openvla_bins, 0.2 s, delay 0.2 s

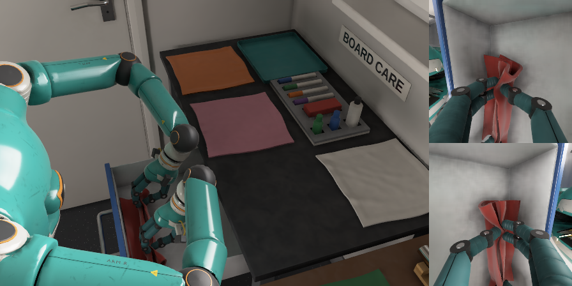R -155 254 1045, -52 73 45, -80 -22 -56, 1, tips 0 -7 143, 12 10 146, -12 10 146. L -196 158 1150, -52 73 45, 80 23 55, 2, tips 0 8 142, 12 -11 146, -12 -12 146. Base. Camera 1622, -1 -73 -68

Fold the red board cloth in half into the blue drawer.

132 129 131 127 126 131 0 128 128 128 128 128 128 128 128 128 132 130 131 126 124 131 0 128 128 128 128 128 128 128 128 128 128 128 128
